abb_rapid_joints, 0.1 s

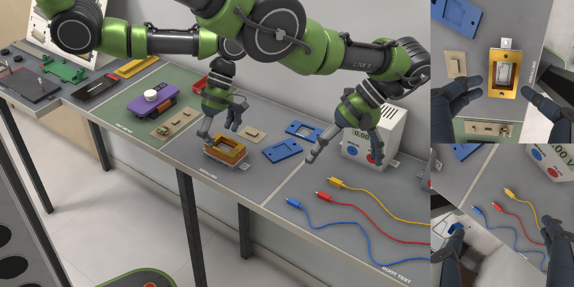R joints 4 45 24 11 -115 17, 581 -238 133, -14 1 -99, 93 -34 -14, 126, tips 0 -75 146, 12 74 147, -12 74 147. L joints -22 8 74 29 -109 48, 418 33 69, 2 -1 -100, -91 -40 -2, 60, tips 0 38 136, 12 -39 139, -12 -39 139. Torso joints 825. Base. Camera 52 -788 807, 30 70 -65, 89 -44 -7
T_ROB_R: MoveAbsJ [4.1,44.9,23.7,11.2,-115.2,17.2], vmax, fine, tool0;
T_ROB_R: g_MoveTo 126.1;
T_ROB_R: Set_thumb [0.0,-74.9,145.6];
T_ROB_R: Set_index [11.5,73.7,146.7];
T_ROB_R: Set_middle [-11.5,73.7,146.7];
T_ROB_L: MoveAbsJ [-21.8,8.0,74.2,28.8,-108.6,48.0], vmax, fine, tool0;
T_ROB_L: g_MoveTo 60.0;
T_ROB_L: Set_thumb [0.0,38.3,136.1];
T_ROB_L: Set_index [11.5,-38.7,138.7];
T_ROB_L: Set_middle [-11.5,-38.9,138.9];
Set_torso [825.1];
Set_base [0.0,0.0,0.0];

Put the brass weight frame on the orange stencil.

T_ROB_R: MoveAbsJ [4.1,44.6,24.2,11.2,-115.4,17.2], vmax, fine, tool0;
T_ROB_R: Set_index [11.5,73.6,146.8];
T_ROB_L: MoveAbsJ [-20.9,-0.9,95.7,28.3,-113.7,50.7], vmax, fine, tool0;
T_ROB_L: g_MoveTo 73.9;
T_ROB_L: Set_thumb [0.0,47.9,145.1];
T_ROB_L: Set_index [11.5,-45.6,145.9];
T_ROB_L: Set_middle [-11.5,-45.7,146.0];
Set_base [0.0,-0.1,0.0];
